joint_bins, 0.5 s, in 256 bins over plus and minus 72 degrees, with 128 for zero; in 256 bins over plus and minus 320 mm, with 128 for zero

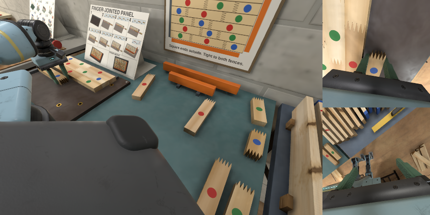R joints 39 130 33 119 145 -98 43, 305 -306 1158, 0 0 -100, 0 -100 0, 110. L joints 121 123 -86 73 89 -93 -118, 95 804 882, -1 1 -100, -93 -37 0, 39. Torso joints 338. Base. Head 57 44. Camera 181 69 1242, 39 61 -69, 84 -54 0

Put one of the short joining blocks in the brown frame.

128 128 128 128 128 128 128 255 128 128 128 128 128 128 128 135 128 128 128 128 128 128
